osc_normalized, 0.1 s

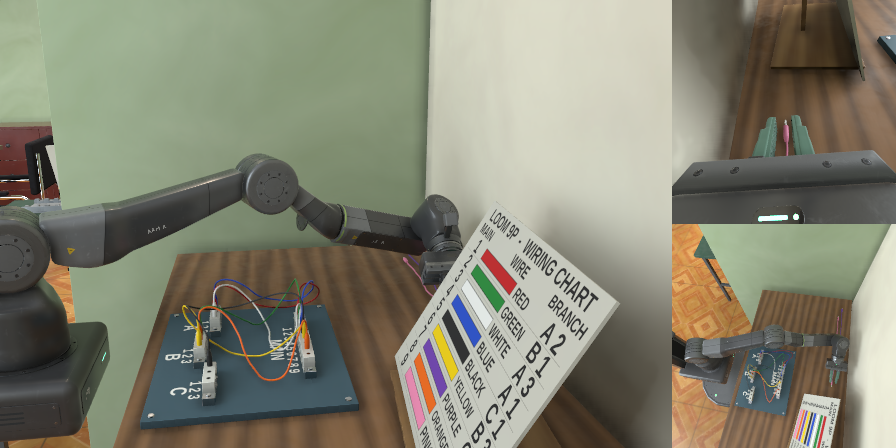R 818 -8 43, 0 -82 -57, -100 0 0, 19. Base. Camera 428 -1018 479, 15 96 -25, 99 -16 -1

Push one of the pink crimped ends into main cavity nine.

[-0.002, -0.003, -0.037, 0.002, -0.006, -0.007, 0.65, 0.000, 0.000, 0.000]
